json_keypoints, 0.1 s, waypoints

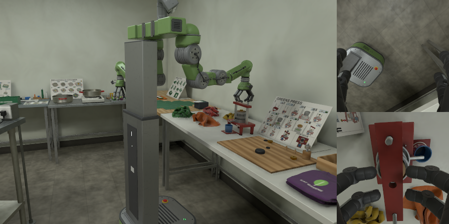R 637 -131 222, 1 1 -100, -96 29 -1, 35, tips 19 -27 130, 18 24 130, -18 24 130, -18 -26 130. L 5 618 200, 0 0 -100, 81 59 0, 126, tips 18 74 147, 18 -74 147, -18 -74 147, -18 74 147. Base. Camera -751 -1316 530, 52 82 -22, 85 -53 1
{"right": {"points": [635.6, -132.8, 341.7, 663.4, -139.2, 222.0, 610.6, -123.2, 221.6], "thumb": [18.6, -27.2, 129.6], "index": [18.4, 24.0, 130.2], "middle": [-18.4, 24.4, 130.2], "ring": [-18.4, -25.6, 130.3]}, "left": {"points": [5.5, 618.2, 320.4, 64.2, 661.5, 200.3, -53.5, 574.9, 200.5], "thumb": [18.4, 74.0, 146.6], "index": [18.4, -74.1, 146.5], "middle": [-18.4, -74.1, 146.5], "ring": [-18.4, 74.1, 146.5]}, "base": [0.0, 0.0, 0.000]}

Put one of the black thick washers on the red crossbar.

{"right": {"points": [628.1, -163.5, 361.7, 657.8, -172.8, 241.9, 601.1, -151.0, 241.6], "thumb": [18.6, -28.6, 129.8], "index": [18.4, 28.4, 130.5], "middle": [-18.4, 29.3, 130.8], "ring": [-18.4, -28.7, 130.8]}, "left": {"points": [5.9, 617.7, 320.8, 64.3, 661.0, 200.6, -53.6, 574.6, 201.0]}, "base": [0.0, 0.2, 0.000]}
